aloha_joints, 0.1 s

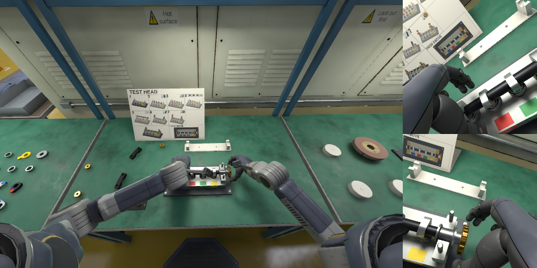R joints 89 36 -113 115 24 -59 50, 421 -144 97, 0 38 -92, 99 -12 -5, 67, tips 15 6 124, 24 88 126, 6 87 125, -10 40 66, -22 39 60. L joints 42 38 -100 110 3 -85 66, 421 60 94, 0 0 -100, -100 0 0, 61, tips 15 -9 125, 24 -85 126, 6 -85 125, -10 -40 66, -21 -39 59. Torso joints 652. Base. Camera 111 -2 711, 66 -1 -75, -2 -100 0
[0.742, 0.659, -1.750, 1.912, 0.061, -1.475, 1.156, 0.63, 0.015, -0.009, 0.125, 0.024, -0.085, 0.126, 0.006, -0.085, 0.125, -0.010, -0.040, 0.066, -0.021, -0.039, 0.059, 1.561, 0.624, -1.972, 1.998, 0.423, -1.023, 0.866, 0.70, 0.015, 0.006, 0.124, 0.024, 0.088, 0.126, 0.006, 0.087, 0.125, -0.010, 0.040, 0.066, -0.022, 0.039, 0.060, 0.652, 0.000, 0.000, 0.000]

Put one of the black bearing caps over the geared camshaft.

[0.740, 0.707, -1.675, 1.975, 0.144, -1.519, 1.083, 0.96, 0.015, 0.007, 0.124, 0.024, -0.100, 0.126, 0.006, -0.101, 0.125, -0.010, -0.040, 0.066, -0.021, -0.039, 0.060, 1.507, 0.652, -1.889, 2.036, 0.477, -1.089, 0.842, 0.46, 0.015, 0.019, 0.124, 0.024, 0.077, 0.126, 0.007, 0.076, 0.125, -0.010, 0.040, 0.066, -0.021, 0.039, 0.060, 0.652, 0.000, 0.000, 0.000]
